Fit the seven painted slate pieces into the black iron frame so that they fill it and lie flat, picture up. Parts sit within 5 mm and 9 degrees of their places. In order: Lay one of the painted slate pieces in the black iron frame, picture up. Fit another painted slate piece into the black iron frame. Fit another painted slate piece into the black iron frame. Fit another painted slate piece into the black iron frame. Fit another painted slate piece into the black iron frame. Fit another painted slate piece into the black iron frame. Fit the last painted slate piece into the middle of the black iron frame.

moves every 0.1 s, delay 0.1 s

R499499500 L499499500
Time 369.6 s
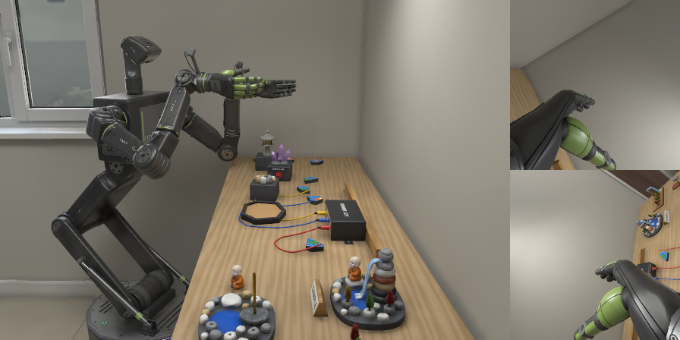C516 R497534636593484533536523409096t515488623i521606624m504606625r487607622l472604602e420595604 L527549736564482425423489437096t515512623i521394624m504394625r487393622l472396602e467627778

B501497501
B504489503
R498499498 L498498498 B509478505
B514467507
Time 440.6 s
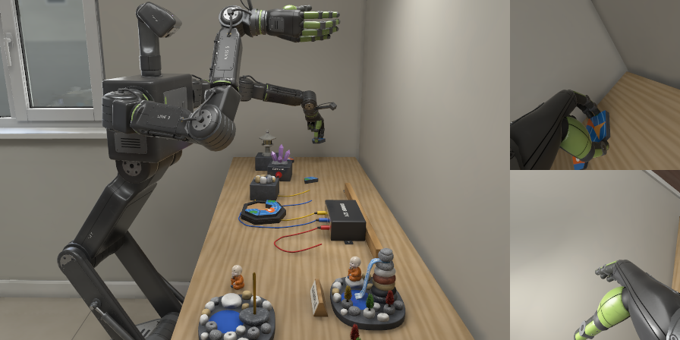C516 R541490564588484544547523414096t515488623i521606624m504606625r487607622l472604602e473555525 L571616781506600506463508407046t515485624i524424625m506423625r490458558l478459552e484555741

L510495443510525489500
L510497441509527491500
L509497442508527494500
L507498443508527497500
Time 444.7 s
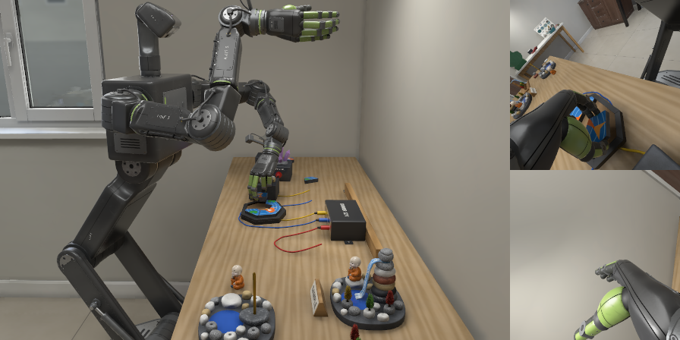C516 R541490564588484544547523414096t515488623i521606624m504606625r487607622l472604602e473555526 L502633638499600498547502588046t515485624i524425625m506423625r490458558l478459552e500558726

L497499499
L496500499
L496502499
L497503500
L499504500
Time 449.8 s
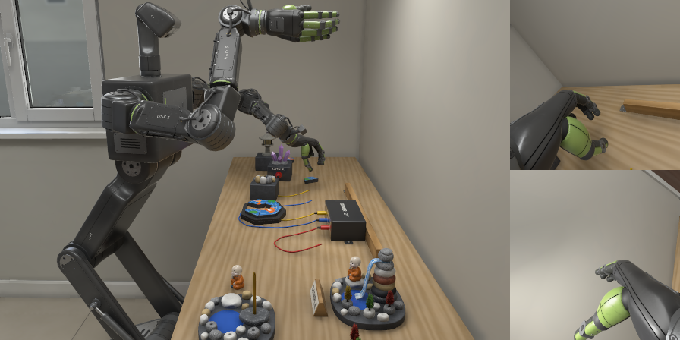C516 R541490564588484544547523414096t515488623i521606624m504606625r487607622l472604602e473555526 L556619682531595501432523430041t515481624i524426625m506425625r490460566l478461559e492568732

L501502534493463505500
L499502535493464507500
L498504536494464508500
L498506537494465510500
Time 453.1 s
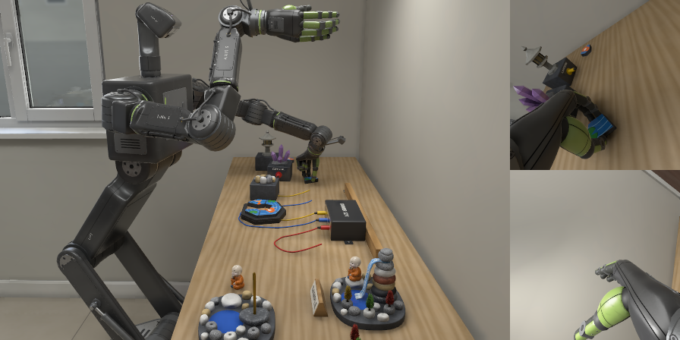C516 R541490564588484544547523414096t515488623i521606624m504606625r487607622l472604602e473555526 L555643716499600501537502407032t515477624i524430625m507430625r490459559l479460553e498577723

L500473495501502498500
L505466481502506492500
L509468466503512486500e504490500
L513475453504517483500
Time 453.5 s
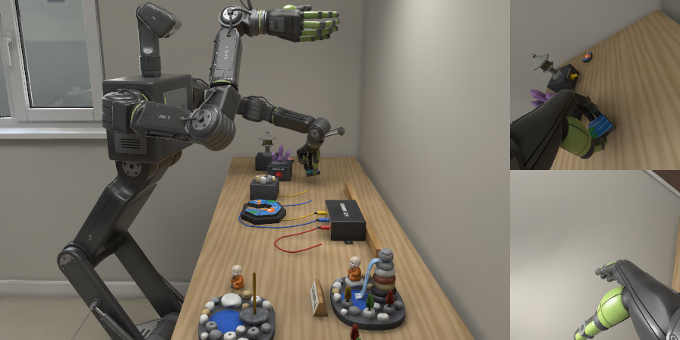C516 R541490564588484544547522414096t515488623i521606624m504606625r487607622l472604602e473555526 L557632711507600504531501405032t515477624i524430625m507430625r490458558l478459552e498574724

L514484447504519484500
L513491443503521487500
L510494443503523490500
L506495443504525494500e513502479
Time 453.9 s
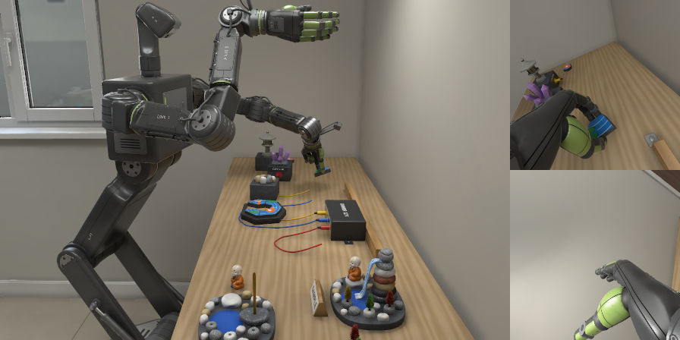C516 R541490564588484544547523414096t515488623i521606624m504606625r487607622l472604602e473555525 L563626688530595503502503400032t515477624i524430625m507430625r490458558l478459552e501574720

L502496443504526497500e514500477
L496496443505527498500e512501478
L490498444505528499500e509502481
L483498448506529500500e507501485
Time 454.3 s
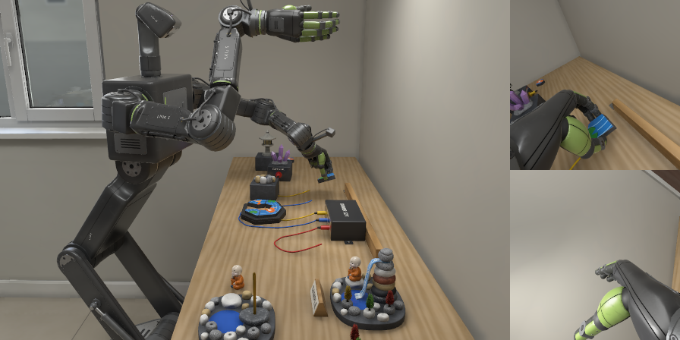C516 R541490564588484544547523414096t515488623i521606624m504606625r487607622l472604602e473555526 L564625663534594497463510407032t515477624i524430625m507430625r490458558l478459552e506575711

L476499452506530500500e505501489
L468499457506530499500e503501493
L462498462506530499500e502500495
L455499467506529500500e502498497
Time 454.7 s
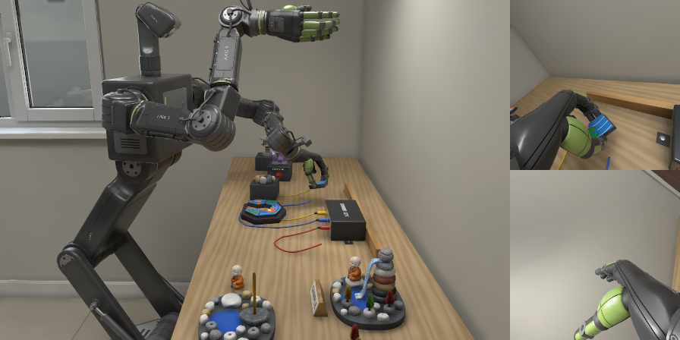C516 R540490564588484544547523414096t515488623i521606624m504606625r487607622l472604602e473555526 L553625643532594491428519434032t515477624i524430625m507430625r490458558l478459552e509575705

L451499472505528500500
L447500478505526501500
L445500482506525503500
L444501486507524506500e502500493
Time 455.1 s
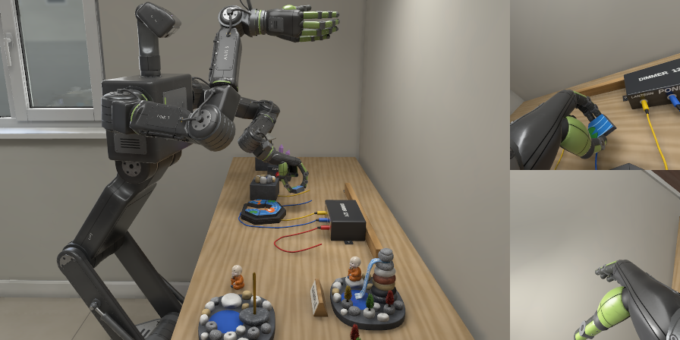C516 R540490564588484544547523414096t515488623i521606624m504606625r487607622l472604602e473555526 L531625632527595487407522470032t515477624i524430625m507430625r490458558l478459552e509576704

L443502489508523509500e504498491
L444504492509521511500e504501487
L447507494510519512500e504504484
L460514496509514510500
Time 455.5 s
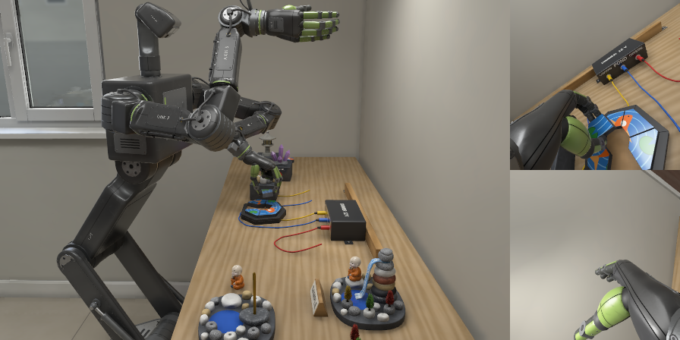C516 R540490564588484544547523414096t515488623i521606624m504606625r487607622l472604602e473555526 L506627628511599493401511504032t515477624i524430625m507430625r490458558l478459552e510576700

L474518498506508507500
L487513500503504504500
hold
hold
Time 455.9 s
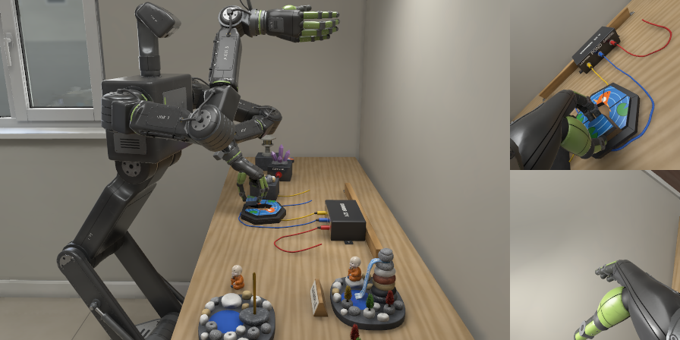C516 R540490564588484544547523414096t515488623i521606624m504606625r487607622l472604602e473555526 L496633627502600500401502516032t515477624i524430625m507430625r490458558l478459552e510580696

L500499500
hold
L499501499
L498503499
L498504499
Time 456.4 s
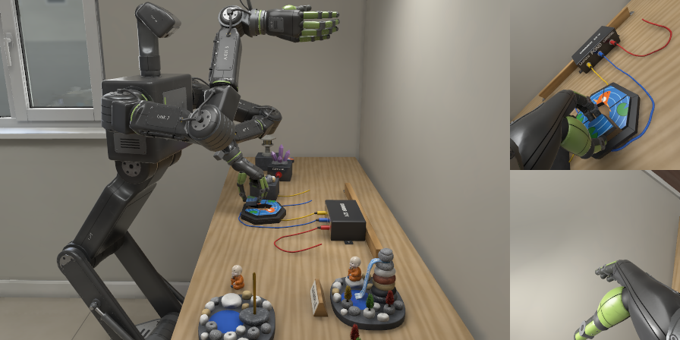C516 R540490564588484544547523414096t515488623i521606624m504606625r487607622l472604602e473555526 L497634627502600500401502516032t515477624i524430625m507430625r490458558l478459552e510580696

L498504500
L499503500
L500503500
L500504500
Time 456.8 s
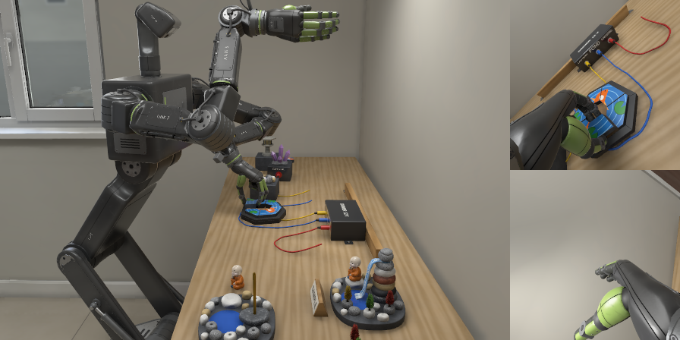C516 R540490564588484544547523414096t515488623i521606624m504606625r487607622l472604602e473555526 L496636627502600500401502516032t515477624i524430625m507430625r490458558l478459552e510581696

L499504500
L499503500
L499503500
L498502501
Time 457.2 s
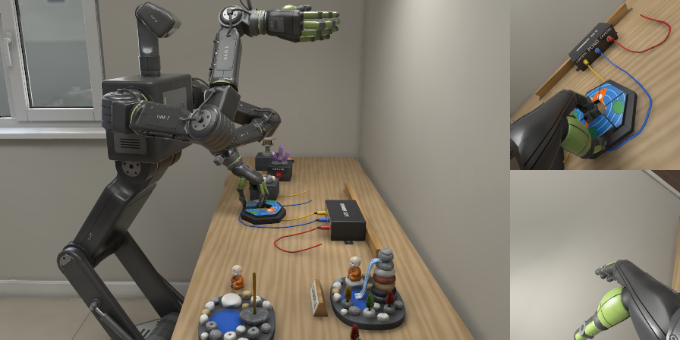C516 R540490564588484544547523414096t515488623i521606624m504606625r487607622l472604602e473555526 L496638627502600500401502516032t515477624i524430625m507430625r490458558l478459552e509582696

hold
hold
L499499500
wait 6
L499500501t501496500i499502500m500502500
Lt500501500i500501500m500501500
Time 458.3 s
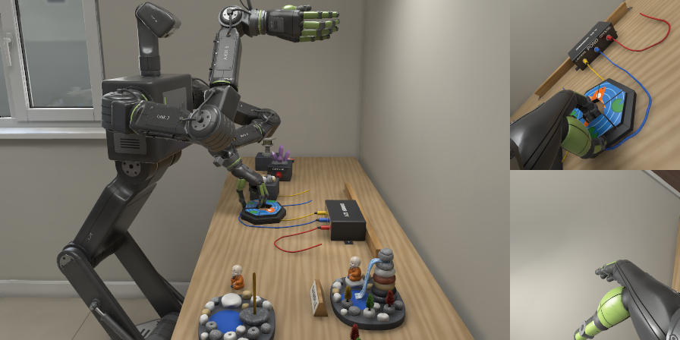C516 R540490564588484544547523414096t515488623i521606624m504606625r487607622l472604602e473555526 L496639627502600500401502516032t515477624i524430625m507430625r490458558l478459552e509583696

Lt500502500i500498500m500498500
L499499500t500503500i500497500m500497500
hold
Lt500501500i500499500r500501502l500500501
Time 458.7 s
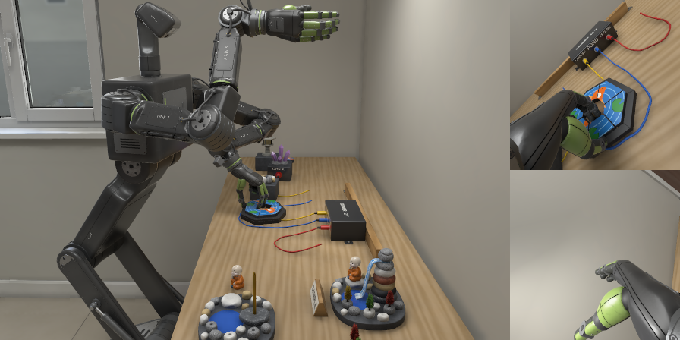C516 R540490564588484544547523414096t515488623i521606624m504606625r487607622l472604602e473555526 L496639627502600500401502516036t515479624i524428625m507428626r490458558l478459552e509583696

Lr500500502l500501504
L499498500r500500502l500501503
L500490500r500500502l501502503e503493498
L501478500r500500502l501501503e506487498
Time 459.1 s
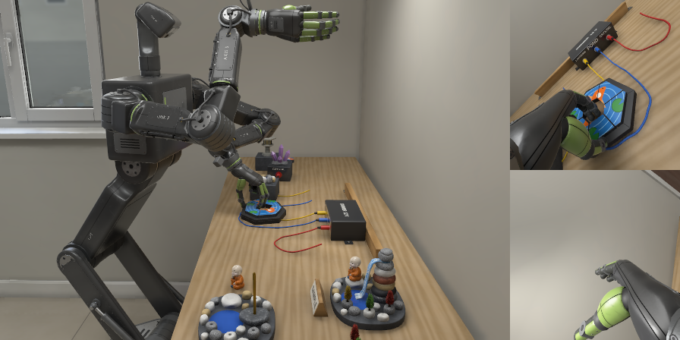C516 R540490564588484544547523414096t515488623i521606624m504606625r487607622l472604602e473555526 L496638627502600500401502516038t515480624i524427625m507427626r490459560l478460555e509583696

L511469502500498499500t500509500i500491500m500490500r500500502l501501503e506482505
L528465505500496499500r500500502e504474515
L542466511498493498500r500500502l500500502e500469527
L551473517496491495500i500497500r500500502e493475534
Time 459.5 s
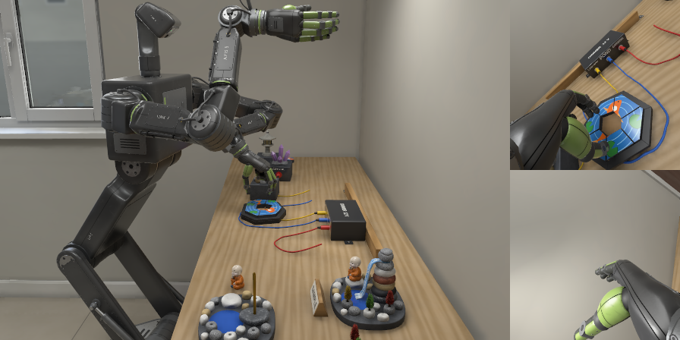C516 R540490563588484544547523414096t515488623i521606624m504606625r487607622l472604602e473555526 L505625628503600500401503512054t515487624i524419626m507418626r490459563l479462558e511575698

L554482524495489491500r500500502e488482537
L552488530494487488500e484489536
L549492535494484487500r500501501e483493533
L545495539495483488500
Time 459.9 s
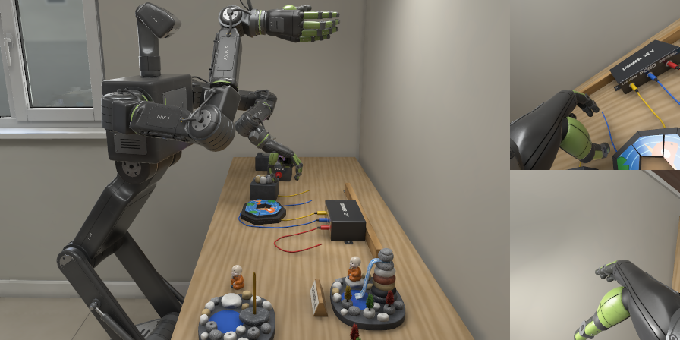C516 R540490564588484544547523414096t515488623i521606624m504606625r487607622l472604602e473555526 L528618639517598494402516493057t515489624i524417626m507417626r490459565l478461559e507567714

L542497543496481490500
L539498547497480493500
L536498549497478495500e486495519
L532499551497477497500e489493514
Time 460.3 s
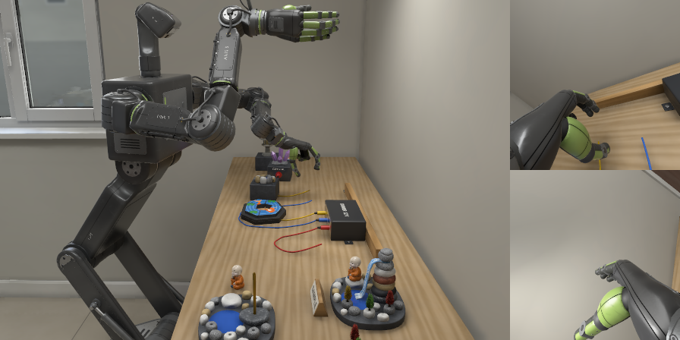C516 R540490564588484544547523414096t515488623i521606624m504606625r487607622l472604602e473555526 L547617658531595495410527465057t515489624i524417626m507417626r490460566l478461559e499565725

L529498552497476498500
L526498554496474499500
L522498555496474499500
L518499556496474498500
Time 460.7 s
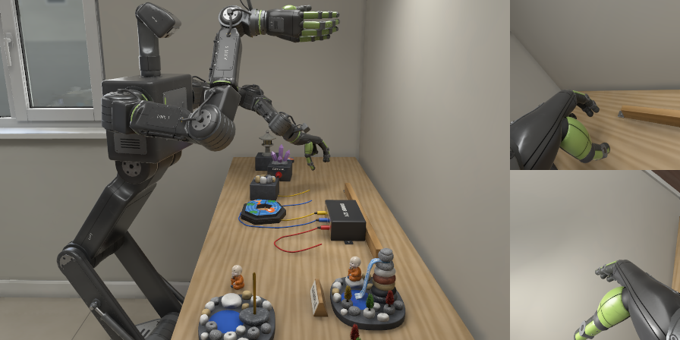C516 R541490564588484544547523414096t515488623i521606624m504606625r487607622l472604602e473555526 L560617682533594501430525433057t515489624i524417626m507417626r490460566l478461559e494563731

L515499557496474498500e493496507
L512499558496474498500e494495506
L509498559496474497500e494495506
L506499560496474497500
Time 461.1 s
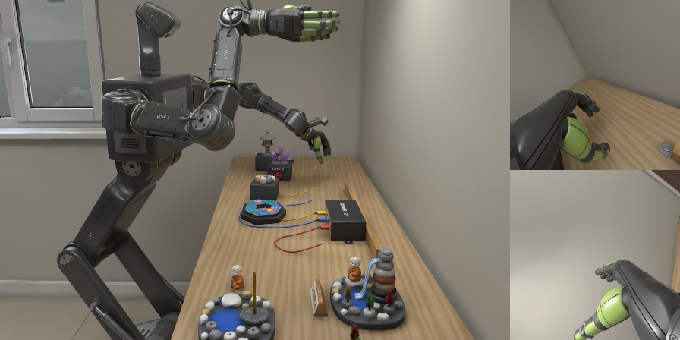C516 R541490564588484544547523414096t515488623i521606624m504606625r487607622l472604602e473555526 L567617707534594508461521410057t515489624i524417626m507417626r490460566l478461559e491562735

L502499560497476498500
L499499561497477498500
L496499561497478498500
L493499561498480499500
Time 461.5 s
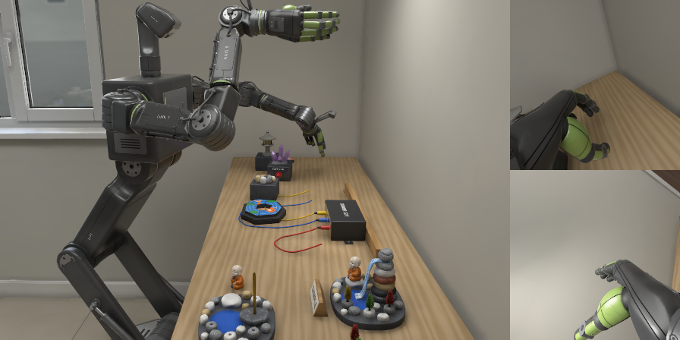C516 R541490564588484544547523414096t515488623i521606624m504606625r487607622l472604602e473555526 L568617734533593514497516401057t515489624i524417626m507417626r490460566l478461559e487561738

L489500561497482502500
L486500561495483506500
L482500560493485510500
L477500557492487513500
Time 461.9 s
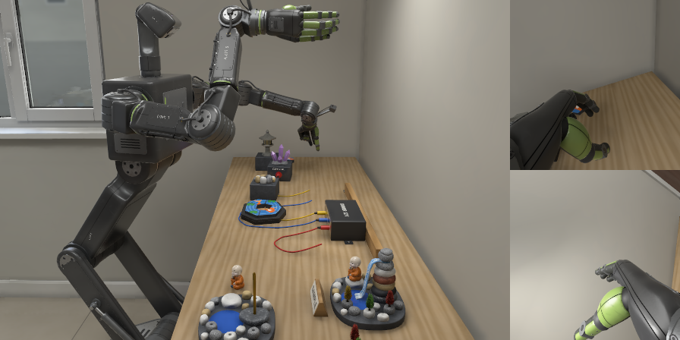C516 R540490564588484544547523414096t515488623i521606624m504606625r487607622l472604602e473555525 L563618761523596516522511403057t515489624i524417626m507417626r490460566l478461559e484560741

L471501555491488513500e504497498
L466503552492489511500e502498499
L461508548494492508500e495500503
L459519542496497506500
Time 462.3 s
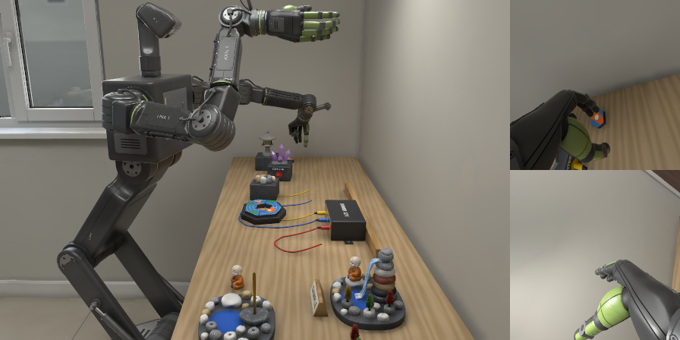C516 R541490564588484544547523414096t515488623i521606624m504606625r487607622l472604602e473555525 L550621784503600505537503407057t515489624i524417626m507417626r490460566l478461559e484559741

L465527532498499503500
L478532517
L490526506
L497512499
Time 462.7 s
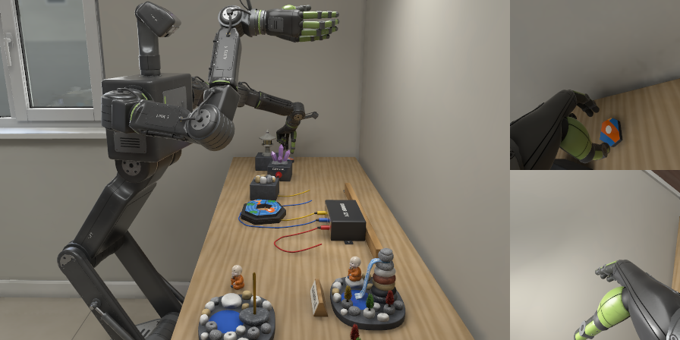C516 R540490564588484544547522414096t515488623i521606624m504606625r487607622l472604602e473555525 L538633796499600502539502408057t515489624i524417626m507417626r490460566l478461559e480561743

hold
hold
hold
hold
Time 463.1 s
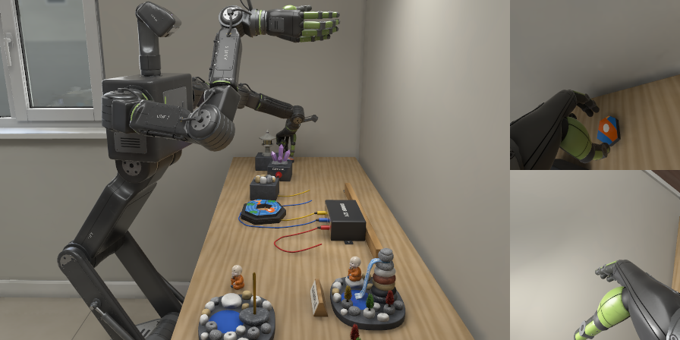C516 R541490564588484544547523414096t515488623i521606624m504606625r487607622l472604602e473555525 L538635796499600502539502408057t515489624i524417626m507417626r490460566l478461559e480563743

hold
hold
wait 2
L502501499500501500500
L505504500500502500500
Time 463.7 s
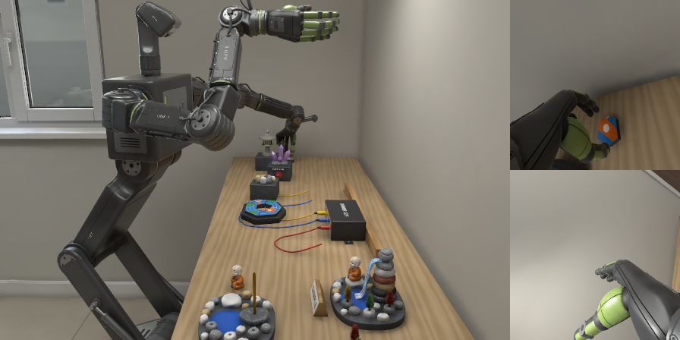C516 R541490564588484544547523414096t515488623i521606624m504606625r487607622l472604602e473555525 L538635796499600502538502408057t515489624i524417626m507417626r490460566l478461559e480563743

L504507499
L500509499
L498511499
L498511500t500495500i500505500m500506499
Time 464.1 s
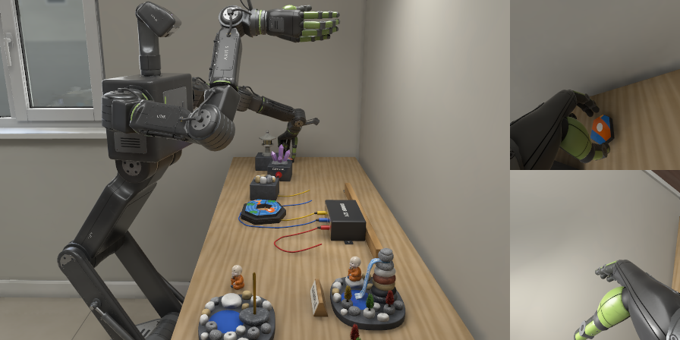C516 R541490564588484544547523414096t515488623i521606624m504606625r487607622l472604602e473555525 L540639796499600502537502407057t515489624i524417626m507417626r490460566l478461559e483565740

L499507500
L499503498t500495500i500505500m500505500
Lt500501500i500505500m499500500
Lt499500500i500501500m499500500
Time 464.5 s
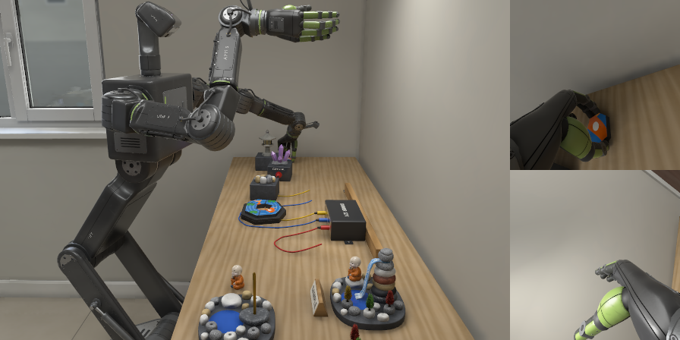C516 R541490564588484544547523414096t515488623i521606624m504606625r487607622l472604602e473555525 L540642796499600502537502407049t515486624i524422626m507422625r490460566l478461559e484567739

Lt500495499i499502499m500503499r500500499l501499499
Lt501491499i499502499m500504499r500500497l501500497
Ll501500497
Li500504500r500500497l501500497
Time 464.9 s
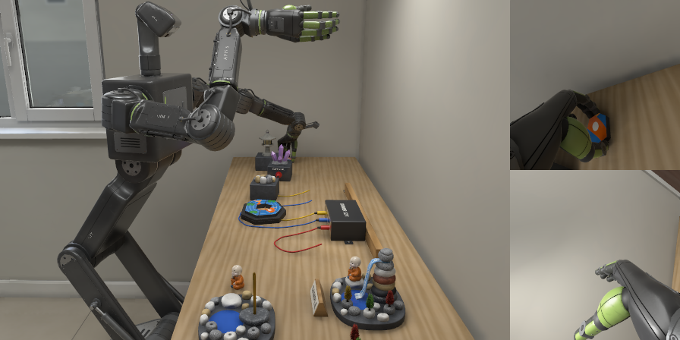C516 R541490564588484544547523414096t515488623i521606624m504606625r487607622l472604602e473555525 L540642796499600502537502407047t515485624i524423625m506422625r490460564l479461558e484568739

L499496499r500500497l501500497
L500484500
L502470499r500500497l500499498
L511457493501500499500
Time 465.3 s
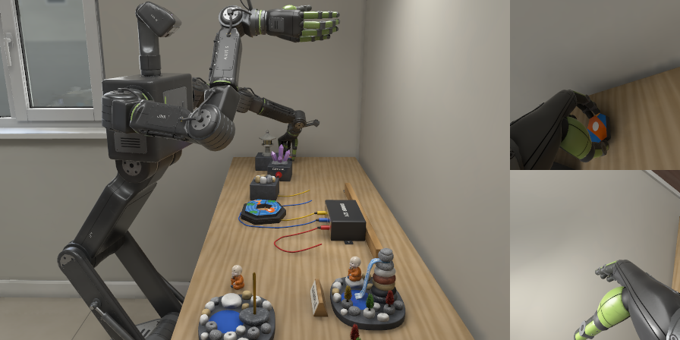C516 R541490564588484544547523414096t515488623i521606624m504606625r487607622l472604602e473555525 L540638796499600502537502407047t515485624i524423625m506422625r490460560l479461554e484566739

L522452485502501498500
L532460471505506495500r500499499l500499499
L536474458508511492500
L534485449510515489500e494493505
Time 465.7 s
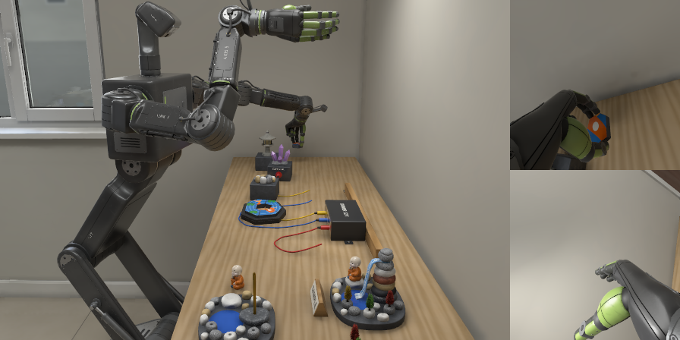C516 R541490564588484544547523414096t515488623i521606624m504606625r487607622l472604602e473555525 L551622787505600507532505405047t515485624i524423625m506422625r490459559l479460553e483560741

L529491446510517487500r500499499
L524495444510520488500
L520497442510523491500
L516498440508525495500
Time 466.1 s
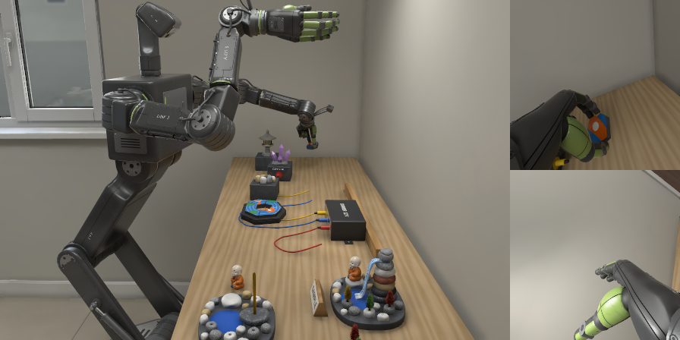C516 R540490564588484544547523414096t515488623i521606624m504606625r487607622l472604602e473555525 L564618765525595519507518402047t515485624i524423625m506422625r490458558l479459553e480559743

L513497440506527499500
L509497442506529502500
L505497442506531504500
L501498443506532504500
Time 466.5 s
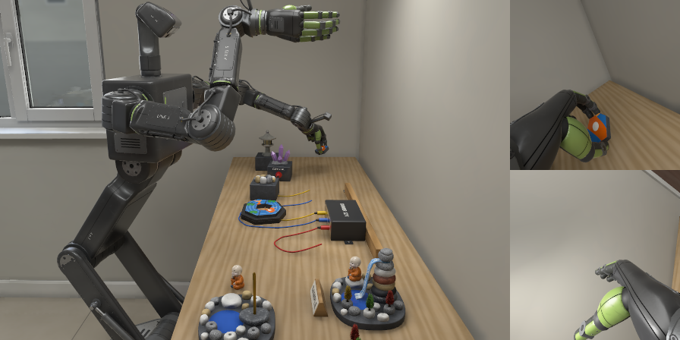C516 R541490564588484544547523414096t515488623i521606624m504606625r487607622l472604602e473555525 L570617739533593516468528410047t515485624i524423625m506422625r490458558l479459553e480559743

L498498446507532504500e498496502
L495498447508533504500
L494497448508533503500
L491498448508534503500
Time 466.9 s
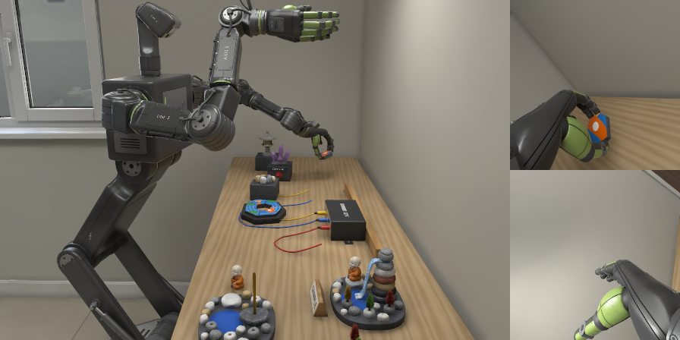C516 R540490564588484544547523414096t515488623i521606624m504606625r487607622l472604602e473555525 L569617715534593511428533439047t515485624i524423625m506422625r490458558l479459553e480559744

L489498449507535503500
L487498450508535503500
L486497451508534502500
L484498451507534502500
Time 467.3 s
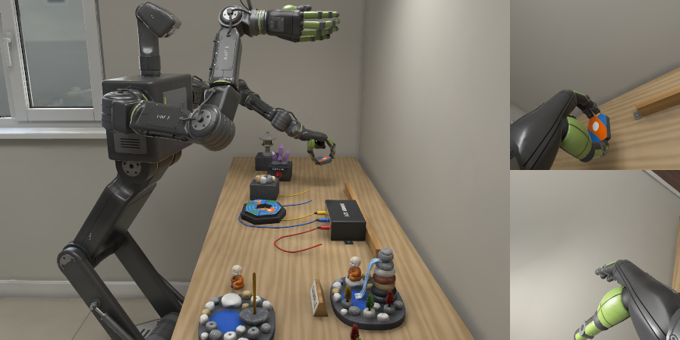C516 R540490564588484544547523414096t515488623i521606624m504606625r487607622l472604602e473555525 L565617694534594505407534488047t515485624i524423625m506422625r490458558l479459553e478558745

L482498450507534501500
L481498449507534501500
L479499450507533501500e510497495
L476499449506532502500e514496492
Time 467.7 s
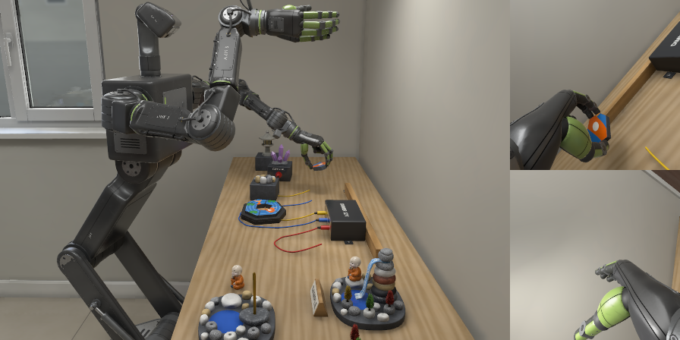C516 R540490564588484544547523414096t515488623i521606624m504606625r487607622l472604602e473555525 L557617672533594499413531538047t515485624i524423625m506422625r490458558l479459553e479559744

L474499449506531503500e517496490
L471500450505529506500
L468500451505528509500
L463500454505526511500
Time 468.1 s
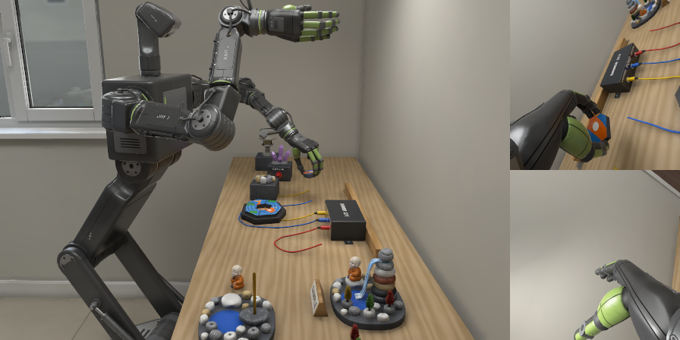C516 R541490564588484544547523414096t515488623i521606624m504606625r487607622l472604602e473555526 L545618650525597494437521575047t515485624i524423625m506422625r490458558l479459553e486557739

L457500458505523512500
L450502464505520512500e523492478
L446505469504518511500
L445513474503516507500
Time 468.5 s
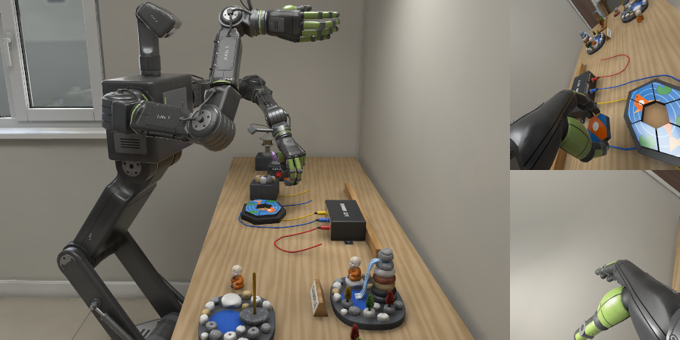C516 R541490564588484544547523414096t515488623i521606624m504606625r487607622l472604602e473555526 L526619633506600496463506593047t515485624i524423625m506422625r490458558l479459553e497554730

L449523479502513504500
L462530486501508502500
L478531492
L490519496
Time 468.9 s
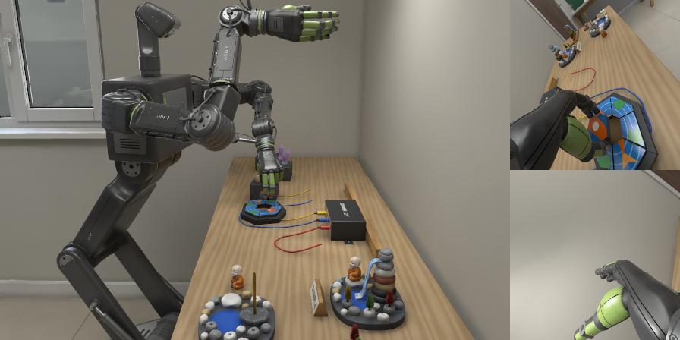C516 R540490564588484544547523414096t515488623i521606624m504606625r487607622l472604602e473555526 L507630626501600499478501598047t515485624i524423625m506422625r490458558l479459553e502559723

L497506498
hold
hold
hold
L499501501
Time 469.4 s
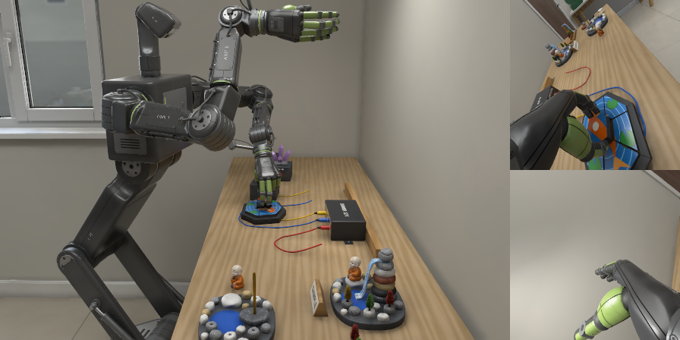C516 R540490564588484544547523414096t515488623i521606624m504606625r487607622l472604602e473555526 L506633625500600498478502598047t515485624i524423625m506422625r490458558l479459553e503563721

L498503501499500499500
L498504500
L499504500
L499504500
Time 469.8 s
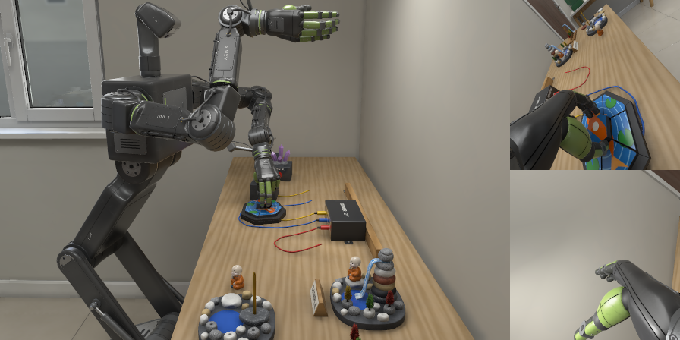C516 R540490564588484544547523414096t515488623i521606624m504606625r487607622l472604602e473555526 L506635625501600497478503598047t515485624i524423625m506422625r490458558l479459553e502564722

L499504500
L499502499
hold
hold
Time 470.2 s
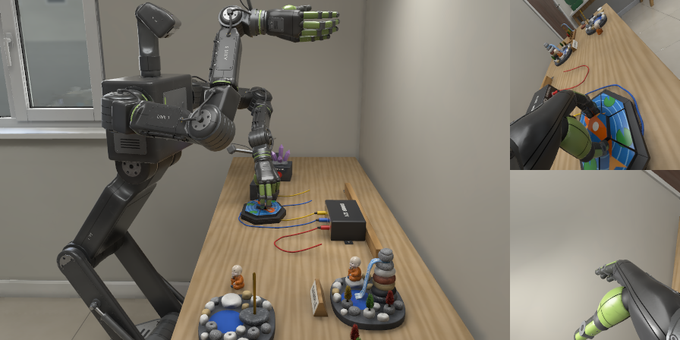C516 R540490564588484544547523414096t515488623i521606624m504606625r487607622l472604602e473555526 L506637625501600497478503598047t515485624i524423625m506422625r490458558l479459553e502565722

L499499500
hold
L499500500
hold
L499499500
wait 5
Lt499493500i500503500r500499499
Lt500497500i500501500m500502500
Lt500501500i500499500m500499500r500501500
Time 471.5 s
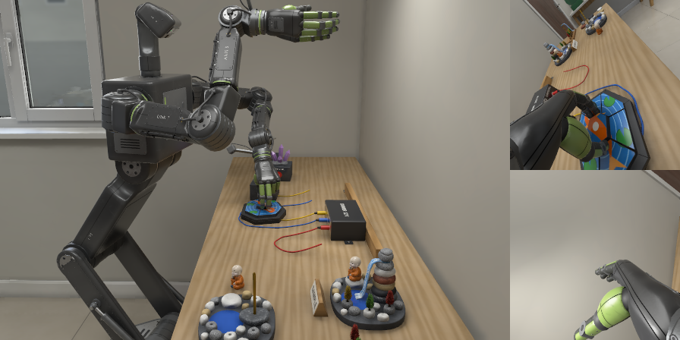C516 R540490564588484544547523414096t515488623i521606624m504606625r487607622l472604602e473555526 L506637625501600498478503598047t515485624i524423626m506422625r490458557l479459552e502565722

Lt500503500i500498500m500498500r500501500
Lt500503500i500497500m500497500
Lt500503500
hold
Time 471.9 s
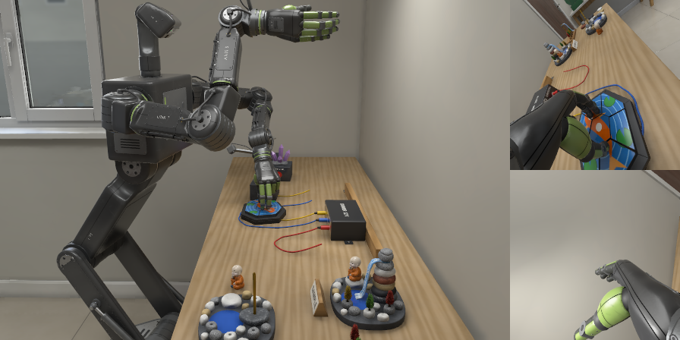C516 R540490564588484544547523414096t515488623i521606624m504606625r487607622l472604602e473555526 L506637625501600498478503598053t515487624i524420626m506419625r490459557l479459552e502565722

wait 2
L499499500t500501500
L499498500t500502500
L500489500
L500476501500500499500t500501500i500498500m500499500r500500502l500500502
L504462503498500495500t500509500i500489500m500490500l500501504
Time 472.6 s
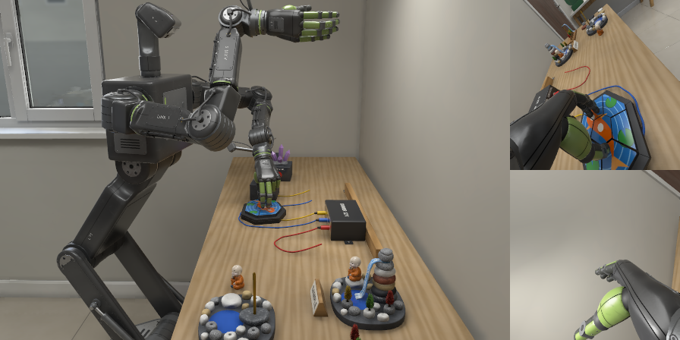C516 R541490564588484544547523414096t515488623i521606624m504606625r487607622l472604602e473555526 L506634625501600497478503597056t515490624i524419626m506419625r490459558l479459553e502564722

L511450507494500489500m500490500r500501505
L523449514493500486500m500492500r500500504l500500503
L536456521495499486500r500500504l500500502
L540466522497499489500l500500502
